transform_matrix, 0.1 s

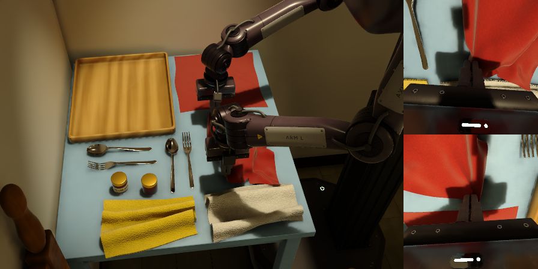R 389 -155 31, 0 0 -100, 100 0 0, 2. L 391 72 32, 0 0 -100, -100 0 0, 2. Base. Camera 548 809 1039, -8 -65 -75, -99 12 0
right matrix: -0.001 1.000 0.002 0.389 1.000 0.001 0.002 -0.155 0.002 0.002 -1.000 0.031; gripper: 0.002
left matrix: -0.003 -1.000 -0.002 0.391 -1.000 0.003 0.000 0.072 0.000 0.002 -1.000 0.032; gripper: 0.002
base: 0.000 0.000 0.000

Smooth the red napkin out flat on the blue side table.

right matrix: 0.000 1.000 0.002 0.389 1.000 0.000 0.001 -0.155 0.001 0.002 -1.000 0.032; gripper: 0.003
left matrix: -0.002 -1.000 0.001 0.390 -1.000 0.002 0.003 0.072 -0.003 -0.001 -1.000 0.033; gripper: 0.003
